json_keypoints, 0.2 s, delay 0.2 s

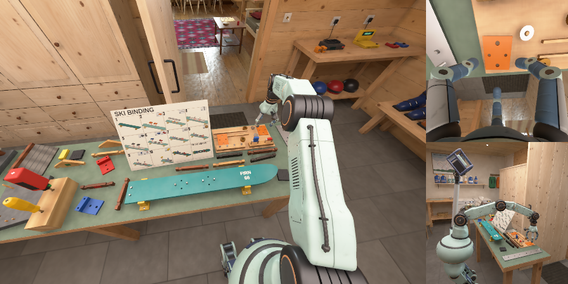R 636 -194 59, 0 0 -100, 58 82 -1, 74, tips 0 -45 147, 39 22 146, -39 23 147. Base. Head -9 52. Camera 47 199 678, 61 -9 -78, -15 -99 0
{"arm": {"points": [636.3, -193.7, 178.7, 608.9, -232.5, 59.0, 662.8, -155.9, 58.4], "thumb": [0.0, -44.8, 146.8], "index": [38.9, 22.1, 146.1], "middle": [-38.8, 22.6, 146.8]}, "base": [0.0, 0.0, 0.000], "head": [-0.150, 0.901]}

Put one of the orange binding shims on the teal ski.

{"arm": {"points": [635.8, -192.5, 150.3, 608.4, -231.3, 30.6, 662.2, -154.8, 30.1], "thumb": [0.0, -44.3, 146.4], "index": [38.6, 22.2, 146.2], "middle": [-38.6, 22.2, 146.2]}, "base": [0.2, 0.0, 0.000]}
